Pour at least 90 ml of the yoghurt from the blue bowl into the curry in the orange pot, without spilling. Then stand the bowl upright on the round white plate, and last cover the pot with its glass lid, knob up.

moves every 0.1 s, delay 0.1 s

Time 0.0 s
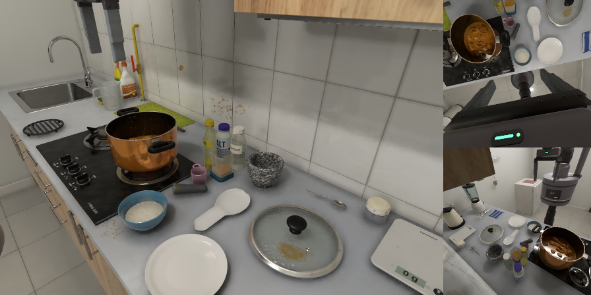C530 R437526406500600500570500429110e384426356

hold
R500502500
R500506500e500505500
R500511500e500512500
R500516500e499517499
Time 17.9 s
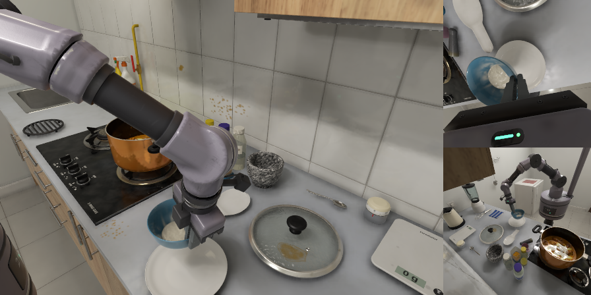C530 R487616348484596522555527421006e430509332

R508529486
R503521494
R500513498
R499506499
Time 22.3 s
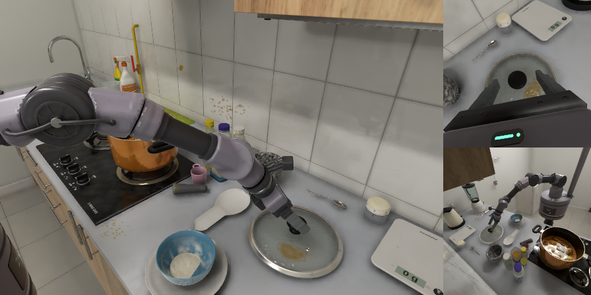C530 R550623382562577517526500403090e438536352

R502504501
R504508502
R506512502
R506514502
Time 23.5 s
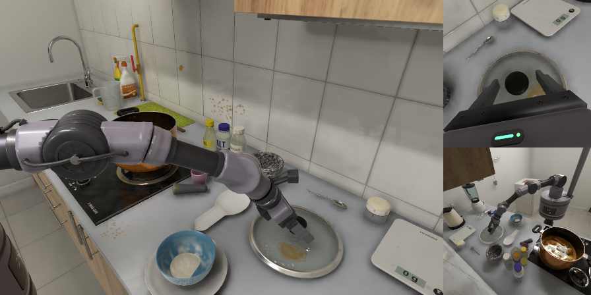C530 R555633384562577517526500403090e440553353

R500500500500500500460
R500500500500500500460
hold
R500500500500500500460
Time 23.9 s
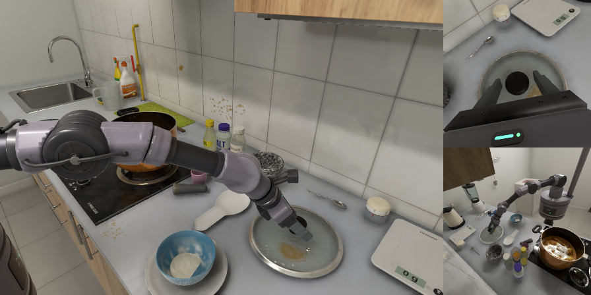C530 R555633384562577517526500403056e440553353

R500500500500500500460
R500500499500500500490
R500500499500500500490
R500500500500500500490
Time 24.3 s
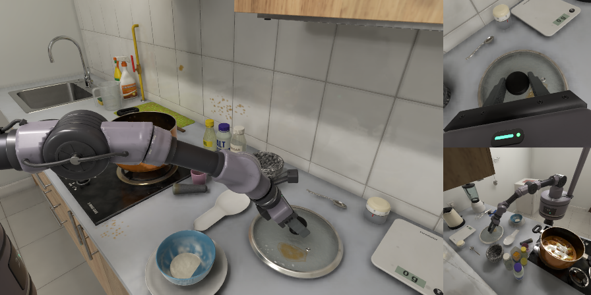C530 R555633384562577517526500403053e440553353

R500497500
R500493500
R501485500
R500478500
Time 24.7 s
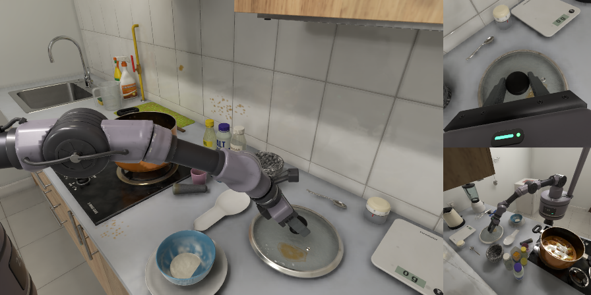C530 R555631384562577517526500403053e440552353

R500476500
R499476500
R500481500
R500488500
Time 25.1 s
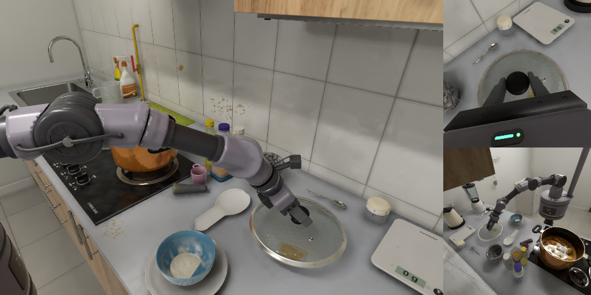C530 R555622384562577517526500403053e440544353

R500495500
hold
hold
R497493501
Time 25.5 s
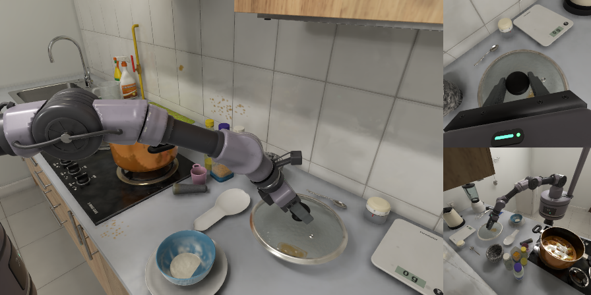C530 R555621384562577517526500403053e439543353

R494488503
R490479507
R486471510
R482461513500499500500
